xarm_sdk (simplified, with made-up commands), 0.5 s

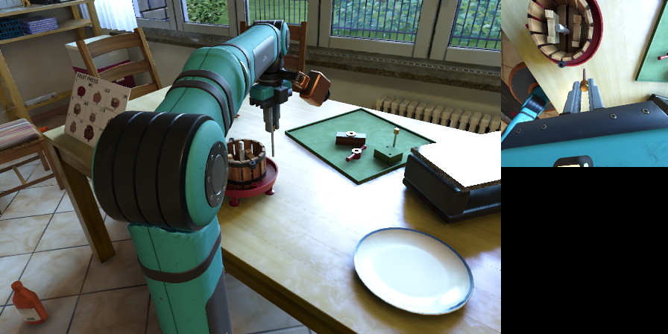R 472 369 1019, 1 0 -100, 98 17 1, 14. Camera -28 -317 1431, 44 72 -54, 83 -56 -6
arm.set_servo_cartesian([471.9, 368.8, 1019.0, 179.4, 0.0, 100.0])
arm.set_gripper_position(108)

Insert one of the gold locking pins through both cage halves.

arm.set_servo_cartesian([412.8, 383.2, 1028.3, 179.8, -0.3, 100.0])
arm.set_gripper_position(56)
